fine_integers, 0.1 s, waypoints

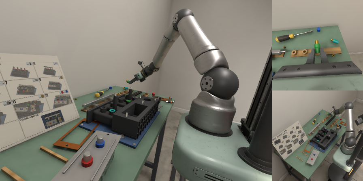R 559 -402 99, 76 -1 -65, 0 -100 1, 17. Base. Camera 136 547 311, 35 -90 -26, -91 -39 12
55894,-40205,9867,28452,28,13161,1664,0,0,0

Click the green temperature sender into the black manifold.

52733,-32772,18434,29796,743,6829,0,-2,0,0
